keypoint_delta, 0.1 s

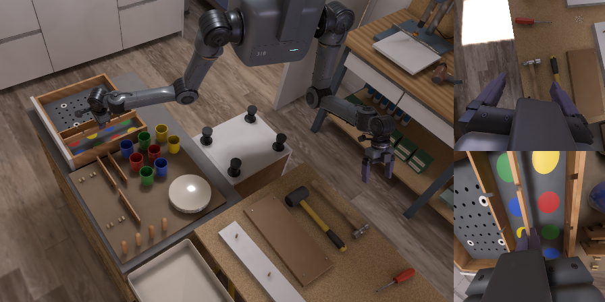R -424 1343 1171, -11 98 16, 60 19 -78, 6. L 706 1137 833, 15 87 -48, -95 0 -30, 94. Camera 1443, 9 78 62, 99 -11 0

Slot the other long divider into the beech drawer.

R499507500504501495497499504 L500500500500500500500500500
